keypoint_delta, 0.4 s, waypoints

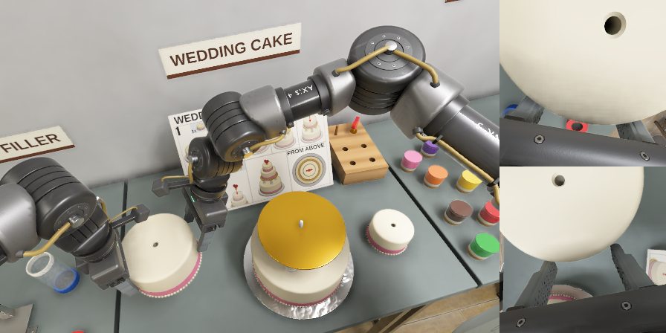R -160 539 297, -35 92 -19, -48 -1 88, 69. L -296 556 220, -1 100 0, 48 0 -88, 71. Base. Camera 704, -6 75 66, 100 8 0

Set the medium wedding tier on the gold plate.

R572439507495499503500500496 L575438510499500506503500498 B500500500
